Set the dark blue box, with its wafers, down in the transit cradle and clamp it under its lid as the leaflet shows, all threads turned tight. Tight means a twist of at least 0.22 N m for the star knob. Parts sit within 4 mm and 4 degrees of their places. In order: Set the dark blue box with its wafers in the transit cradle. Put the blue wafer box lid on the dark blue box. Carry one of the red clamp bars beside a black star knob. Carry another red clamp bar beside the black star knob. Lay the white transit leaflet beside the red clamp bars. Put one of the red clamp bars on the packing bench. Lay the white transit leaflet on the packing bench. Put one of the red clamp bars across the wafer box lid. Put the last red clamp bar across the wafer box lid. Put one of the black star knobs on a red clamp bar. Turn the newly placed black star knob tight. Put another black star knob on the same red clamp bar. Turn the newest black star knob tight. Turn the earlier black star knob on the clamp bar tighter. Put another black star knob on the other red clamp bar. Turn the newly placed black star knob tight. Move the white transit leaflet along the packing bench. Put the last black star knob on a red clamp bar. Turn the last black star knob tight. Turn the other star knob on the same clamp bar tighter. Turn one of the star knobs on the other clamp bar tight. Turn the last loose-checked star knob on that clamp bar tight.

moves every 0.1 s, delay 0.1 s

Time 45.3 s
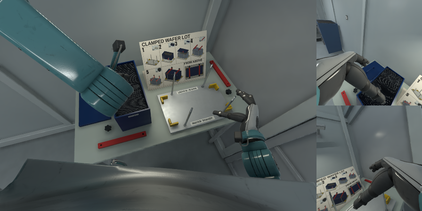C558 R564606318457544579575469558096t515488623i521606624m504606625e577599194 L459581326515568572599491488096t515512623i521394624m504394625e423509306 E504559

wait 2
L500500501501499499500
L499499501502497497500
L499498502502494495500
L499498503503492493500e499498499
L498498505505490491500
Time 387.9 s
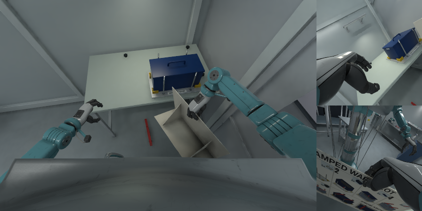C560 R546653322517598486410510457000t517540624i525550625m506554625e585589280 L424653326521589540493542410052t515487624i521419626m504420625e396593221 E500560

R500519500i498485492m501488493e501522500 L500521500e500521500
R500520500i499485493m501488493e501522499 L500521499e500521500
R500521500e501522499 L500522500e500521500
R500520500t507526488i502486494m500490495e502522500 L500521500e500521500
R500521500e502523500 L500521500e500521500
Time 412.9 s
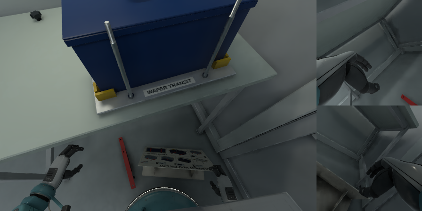C562 R562674251488592538505463593044t515517624i521577625m504576626e605580195 L419647266515589543505542410052t515487624i521419626m504420625e409576163 E492562

Rt500499500m500501500 L502501500
R499501502499500500500 L508506499499501500500t500495500i500503500m500501500
R499502503m500501500 L513510499498501500500t500499500i500501500
R499502504499500501500 L516512499498502499500t500497500i500502500
R498502504498500501500 L519514498497502499500t501491499i500506499m500504499
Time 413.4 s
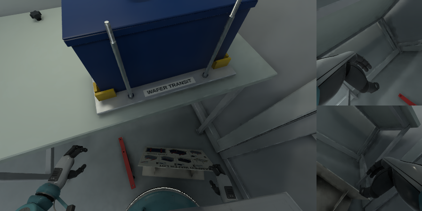C562 R561674252488592537505464593045t515517624i521577625m504577626e604581195 L423650265515590541504541409049t515484624i521421626m504420625e411578163 E492562

R498503505498500501500 L522518497496502499500t500499500i500501500m500501500
R498504505497499501500 L524520497496502500500t500495500i500504500m500502500
R498504506497499501500 L526520497497503500500t499504501i500498501m500500501e500510511
R497503506498500501500 L527520497496503499500i500499500e499510512
R497503506498500501500 L527520498496503499500e499510513
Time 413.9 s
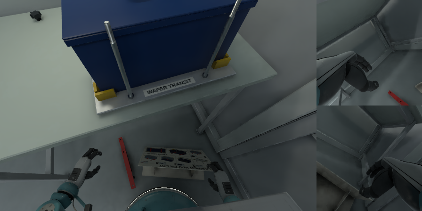C562 R560676255486594532505468595045t515517624i521577625m504577626e604582196 L437661264518592534501535406044t515482624i521423626m504423626e412583169 E492562

R498504506497500501500 L527521497496503499500t500502500e501511513
R498504506497500501500 L527521497496503499500e503512513
R497504505497499501500 L527521497496503499500
R498504505497499501500 L527519498496503499500
R499504505 L528518498496502499500
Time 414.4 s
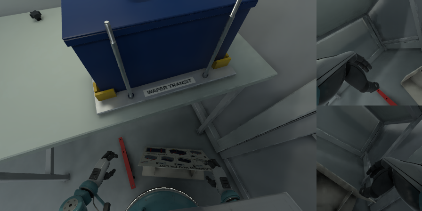C562 R558678258484595527505473596045t515517624i521577625m504577626e604583198 L452672263522594526496528404046t515484625i521423625m504423626e414590175 E492562

R499504503 L530516499
R499505501 L531513499e524512504
R500505500 L533511499e525510504
R500505500 L532511500e527509503
R500505500 L532510500e531509502
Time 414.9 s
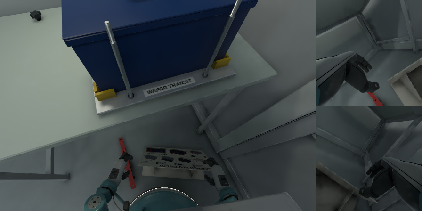C562 R558681259484595527505474596045t515517624i521577625m504577626e602585199 L468679263522594524496526404046t515484625i521423625m504423626e427596179 E492562

R500505500 L530510499e528507503
R500504500 L526508499e517506507
R500504500 L522506500e508506510
R500503500 L517505500e504505509
L512504500e502504507
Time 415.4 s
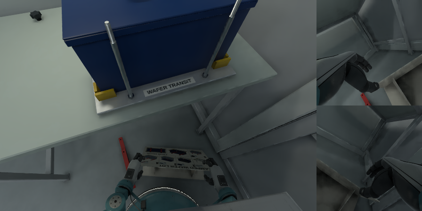C562 R558683259484595527505474596045t515517624i521577625m504577626e602586200 L481683262522594524496526404046t515484625i521423625m504423626e435599182 E492562

R500501500 L506502500e501502504
L502501500500501500500e500501501
hold
L499500500
hold
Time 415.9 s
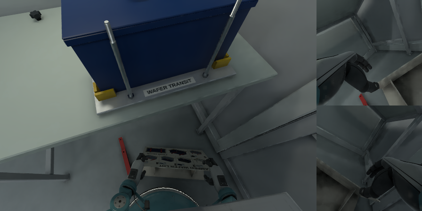C562 R558683258484595527505474596045t515517624i521577625m504577626e602586200 L483683262522594524495526404046t515484625i521423625m504423626e435600183 E492562

hold
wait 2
L499501500
hold
hold
R498502500499500502500 L500502500499499501500
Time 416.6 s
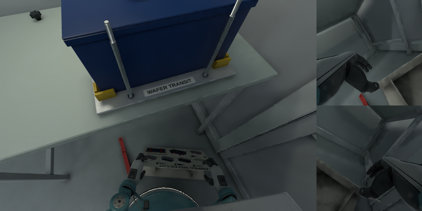C562 R558683258484595527505474596045t515517624i521577625m504577626e602586200 L482683262522594524495526404046t515484625i521423625m504423626e435600183 E492562

R497505500498499504500 L500505500498499502500e500501504
R496507501497499506500 L501507500497500502500e498502507
R496509501497498507500 L500508500496500503500e499503508
R495509501497498508500 L500509500496499503500e502503507
R495510500497498508500 L500510500496499503500
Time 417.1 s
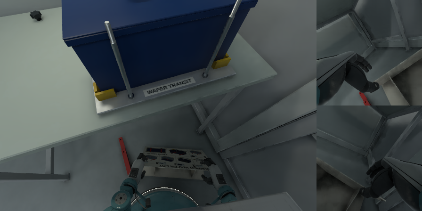C562 R556687259475594522505478597045t515517624i521577625m504577626e602588203 L482687262519596520495521402046t515484625i521423625m504423626e435601185 E492562

R495511501497499507500 L501510501497500503500
R497511502498499506500 L501510502497500502500
R499512503 L501512503
R500514504 L500514504499500501500
R500514504 L500514504
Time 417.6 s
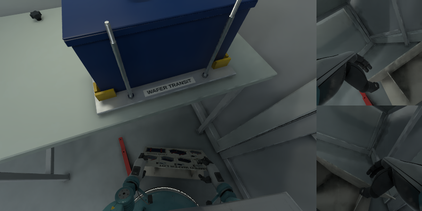C562 R554693260465592519505482598045t515517624i521577625m504577626e602591210 L482693263515598515495516401046t515484625i521423625m504423626e438602189 E492562

R500512504 L501512504
R500510504 L500510504
R500508503 L500508503
hold
hold
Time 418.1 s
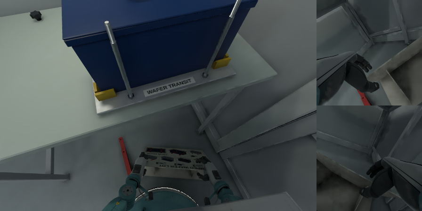C562 R554698261465592519505482598045t515517624i521577625m504577626e597595214 L482698265515598515495516401046t515484625i521423625m504423626e441604194 E492562

R500500500
hold
Rt500503500i500498500m500497500 Lt500497500i500503500m500503500
Rt500505500i500496500m500495500 Lt500494500i500505500m500506500
Ri500496500m500495500
Rt500504500i500496500m500494500 Lt500495500i500505500m500506500
Rt500504500i500496500m500494500 Lt500495500i500505500m500506500
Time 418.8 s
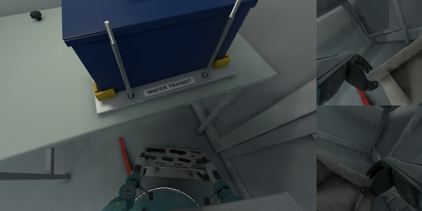C562 R554698261465592519505482598037t515521624i521573625m504572626e597595214 L482698265515598515495516401036t515479625i521427625m504428626e441604195 E492562

Ri500496500m500494500 Li500505500m500506500
Rt500504500i500496500m500494500 Lt500495500i500505500m500506500
Rt500504500i500496500m500494500 Lt500495500i500505500m500506500
Rt500504500i500496500m500494500 Lt500495500i500505500m500506500
Rt500504500i500496500m500494499 Lt500495500i500505500m500506500
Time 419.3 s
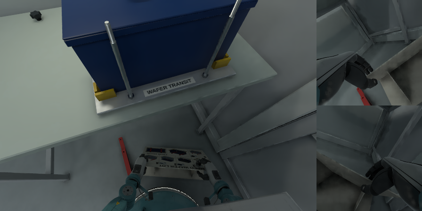C562 R554698261465592519505482598022t515527624i521566625m504562626e597595214 L482698265515598515495516401020t515472625i521436625m504438626e441604195 E492562

Rt500504500i500496500m500494499 Lt500495500i500505500m500506500
Rt500504500i500496500m500495500 Lt500495500i500505500m500506500
Rt500504500i500496500m500496500 Lt500495500i500505500m500506500
Rt500504500i500496500m500501500 Lt500495500i500506500m500501499
Rt500504500i500496500 Lt500494500i500506500
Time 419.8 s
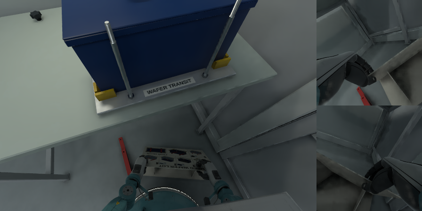C562 R554698262465592519505482598012t515532624i521561625m504556625e597595214 L482698265515598515495516401007t515465625i521443626m504445626e441604195 E492562

Rt500505500i500496500 Lt500494500i500506500
Rt500505500i500496500 Lt500498499i500502499m500502499
Rt500505500i500495500 Lt501490496i500507496m500505498
Rt500505500i500495500 L500501500t502482492i499512494m500508497
Rt499505500i500495500 Lt503477490i499516493m500508497
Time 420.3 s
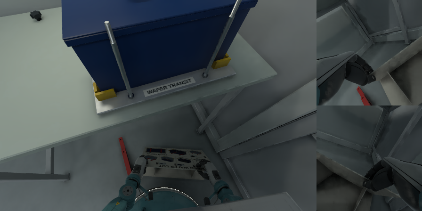C562 R554698261465592519505482598003t516538625i521555626m504558625e597595214 L482698265515598515495516401001t515461624i521446625m504445625e441604195 E492562

Rt500504498i500497498m500498499
Rt501513495i499491496m500495498 Li498514494
Rt503521490i499486493m500493497 Lm501508496
Rt503521490i499485493m501493497
Rt503521491
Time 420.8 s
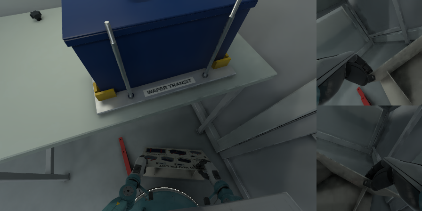C562 R554698261465592519505482598000t516541624i522553625m504556624e597595214 L483698265515598516495517402000t515461624i519447625m504446625e441604195 E492562

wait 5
L500502499
hold
hold
hold
R498500501 L499502501
R496500502 L497502501
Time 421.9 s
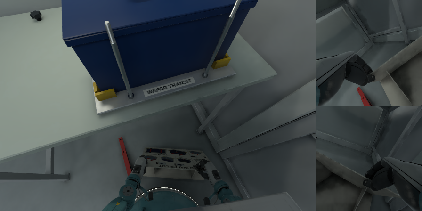C562 R554698261466592519505482598000t516540624i523553625m505556624e597595214 L482698265515598516495517402000t515461624i519447625m505446625e440604195 E492562

R495500503 L495502502
R494500503 L494502502
R493499503 L493502503
R493500503 L493502503
R493500503 L493501503
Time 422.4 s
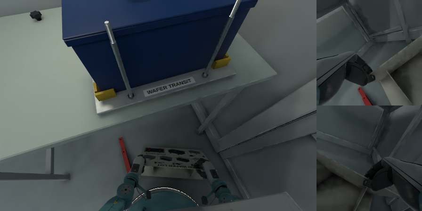C562 R551698263466592519505482598000t516540624i523553625m505556624e596596214 L480698266515598516495517402000t515460624i519447625m505446625e439604195 E492562

R493500503 L493501503
R493500503 L493502502
R493500503 L494502503t502479491i501514493e493501504
R493500503t504522491i497486494 L494501503e491501506
R493500503 L493501503e491500505
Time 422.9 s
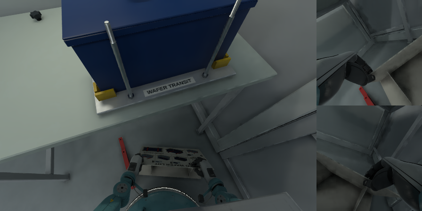C562 R548698264466592519505482598000t516540624i523553625m505556624e594596213 L477698268515598516495517402000t515461624i520447625m505446625e437604195 E492562

R493499503 L494501502e494500504
R494500503 L494502502
R494500503 L494501502
R494500503 L493501502
R493500503 L493501502
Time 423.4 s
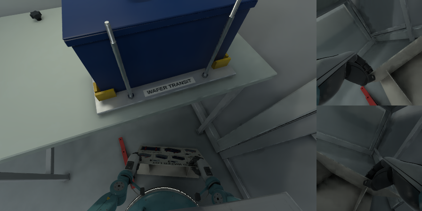C562 R545698265465592519505482598000t515541624i520553625m505556624e592597213 L473698269515598516495517402000t515460624i521447625m505446625e433604197 E492562

R493500502 L493501502
R493500502 L493502502
R493500501 L493502501
R493500501 L493502500
R493500501 L493501500
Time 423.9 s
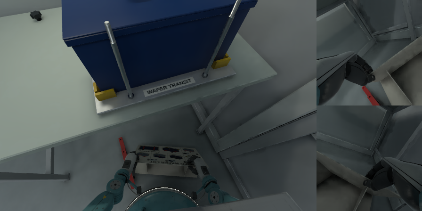C562 R541697266465592519505482598000t515541624i520553625m505556624e590598213 L470698270515598516495517402000t515460624i521447625m505446625e431604197 E492562

R493501501 L493501500
R493501500 L493501500
R493500500 L493501500
R493500500 L493501500
R493500501 L493502500
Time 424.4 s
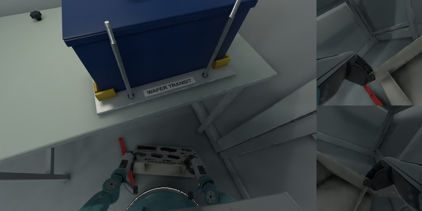C562 R537697266465592519505482598000t515541624i520553625m505556624e587599212 L466698270515598516495516402000t515460624i521447625m505446625e429603197 E492562

R493500501 L493502500
R493501501 L493501500
R493501500 L493501500
R493500500 L493501500
R493500500 L493501500
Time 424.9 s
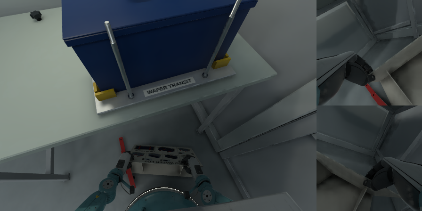C562 R534697267465592519505482598000t515541624i520553625m505556624e585600212 L463698270515598516495516402000t515460624i521447625m505446625e427603197 E492562

R494501501 L494502500
R495501501 L495502500
R495500500 L495501500
R496500500 L496501500
R497501500
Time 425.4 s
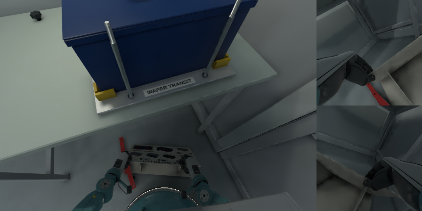C562 R531697267465592519505482598000t515541624i520553625m505556624e583600212 L460698271514598516495516402000t515460624i521447625m505446625e426603196 E492562

R499501500 L499502499
hold
Lt503479491i499513494
hold
R498500500 L498501500
R496500500e500501503 L496501500
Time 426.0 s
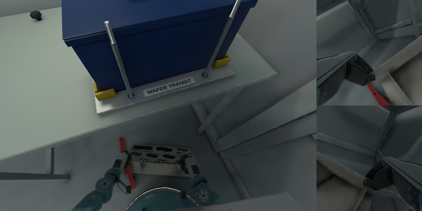C562 R531698267465592519505482598000t515541624i520553625m505556624e582601212 L459698271515598516495516402000t515460624i520447625m505446625e426603196 E492562

R494501500t506521490e499501503 L494501500
R495501501 L495501500
R494500500 L494502500
R493500500 L493502500
R493501500 L493502499e494499502
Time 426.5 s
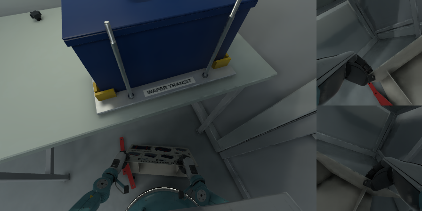C562 R527697267465592519505482598000t516541624i520553625m505556624e581601212 L456697271515598516495517402000t515460624i520447625m505446625e424602196 E492562

R493501501 L493501499
R493500501 L493501500
R493500501 L493501500
R493500500 L493502500
R493500501 L493502500
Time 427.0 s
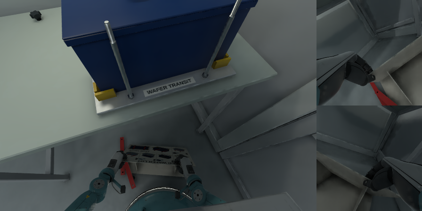C562 R524697267465592519505482598000t516541624i520553625m505556624e579602212 L453697271515598516495516402000t515460624i520447625m505446625e422602196 E492562

R494500500 L494502499
R494501501 L494501499
R494501500 L494501500
R495500500 L495502500
R496500500 L496502500
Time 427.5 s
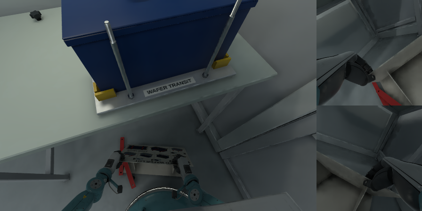C562 R521697267465592519505482598000t516541623i520553625m505556624e576602212 L450697271515598516495516402000t515460624i520447625m505446625e421601196 E492562

R496501500 L496502499
R497501500
hold
hold
R501500500 L501501499
R503500499 L503501499
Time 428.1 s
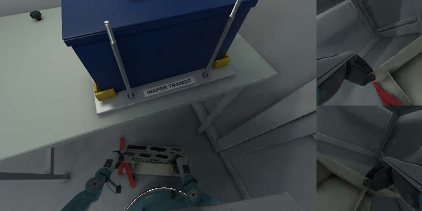C562 R520697267465592519505482598000t516540624i520553625m505556624e575602212 L449697271514598516495516402000t515460624i520447625m505446625e420601196 E492562

R503500501 L504501500
R503499502 L503500502
R502498504 L502499504
R501498505 L501499505
R500498505 L500499505
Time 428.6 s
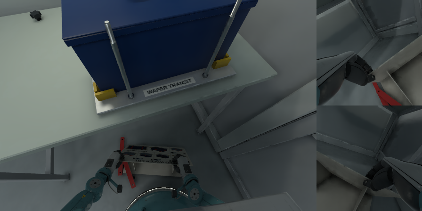C562 R521697268465592519505482598000t516541623i520553625m505556624e576602212 L450697271514598515495516401000t515460624i520447625m505446625e420601196 E492562

R500498505 L500500505
R500498505 L500499505
R500498505t505521491i500485493m499495498 L501499505
R500498505 L501499505
R500498505 L501499505
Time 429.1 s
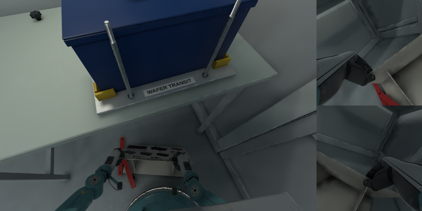C562 R521696270465592519505482598000t516541623i521553625m505556624e577602212 L450696274515598515495516401000t515460624i520447624m505446624e418601199 E492562

R499498505i496487494m500497499 L501499505
R499497505 L501499505
R499497505 L501499505
R500498505 L501499505
R500498505i499485493 L500499505
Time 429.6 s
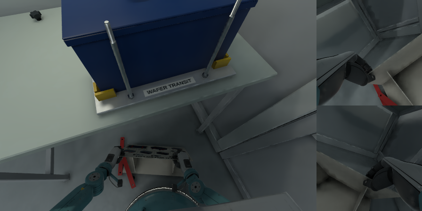C562 R522694273466592519505482598000t516541624i520553625m504555624e577602212 L450695277515598515495516401000t515460624i520447624m505446624e415601202 E492562

R500497504 L500498504
R500496502 L500497502
R501495500 L500496500
R500495498i503484493 L500495499
R500496497 L500495498
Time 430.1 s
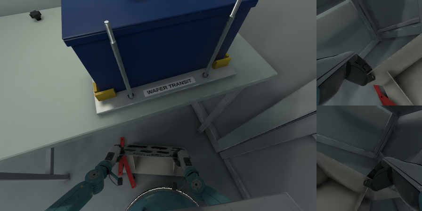C562 R522692274465592519505482598000t515541624i517553625m504555624e577602210 L450693278515598515495516401000t515460624i520447624m505446625e414600202 E492562

R500496497 L500494497
R500495497t504521491i498486493 L501494497
R499495497 L501494497
R499495497 L500495498
R499495498 L500495498
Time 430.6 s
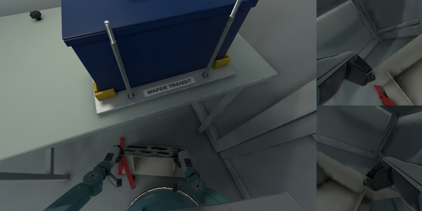C562 R522690273465592519505482598000t515541624i518553625m504555624e578601207 L450691276515598515495516401000t515460624i520447624m505446625e411599201 E492562

R500495498i502484493 L500494498
R500495497 L500494497
R500495497 L500494498
R499495498t502521491i495489495m500496498 L501495498
R499495498 L501495497
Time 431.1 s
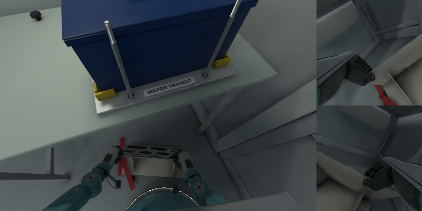C562 R522688272466592519505482598000t518540624i527552624m504555624e578600205 L450688275514598515495516401000t515460624i520447624m505446625e409598200 E492562

R499495497 L501494497
R499495497t504521491i497486494 L500495498
R500496498 L500495498
R500497499 L500496498
R500498499i500485493
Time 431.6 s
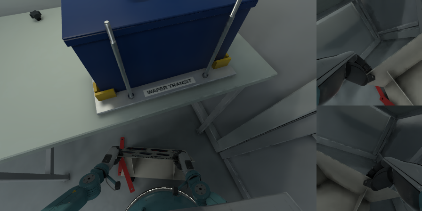C562 R521685271465592519505482598000t515541624i519553625m503555624e579598203 L450686274515598515495516401000t515460624i520447624m505446625e407596199 E492562

L500497500
hold
hold
hold
hold
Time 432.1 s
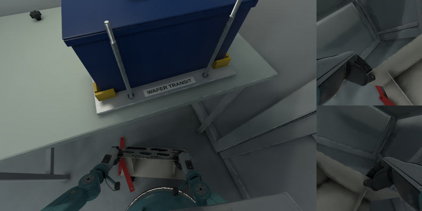C562 R521685270465592519505482598000t515541624i520553625m503555624e579598202 L450685274515598515495516401000t515460624i520447624m505446625e406596199 E492562

hold
L500498500
hold
hold
hold
